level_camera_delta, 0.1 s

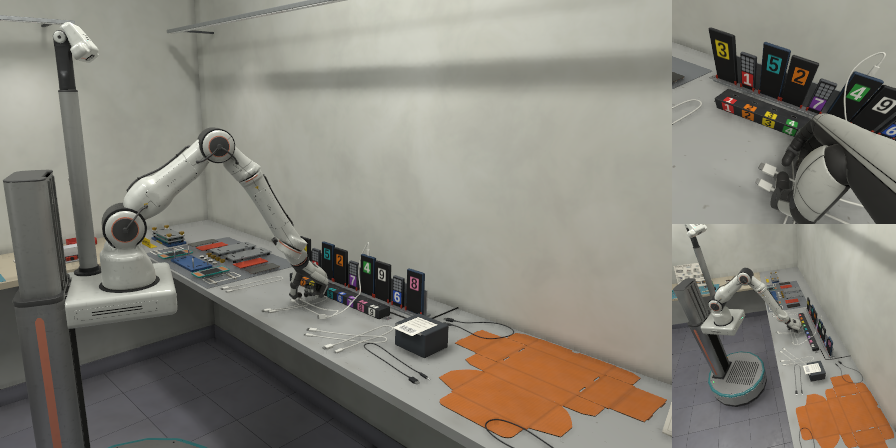R -129 743 1887, -27 94 20, 78 10 62, 2, tips 24 49 154, 25 84 157, 9 62 105, -14 57 94, -30 55 84. Base. Camera 1538, 0 24 97, 100 1 0

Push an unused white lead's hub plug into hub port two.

R500505502500499500499t500500500i500500500m500500500r500500500l500500500 B500500500
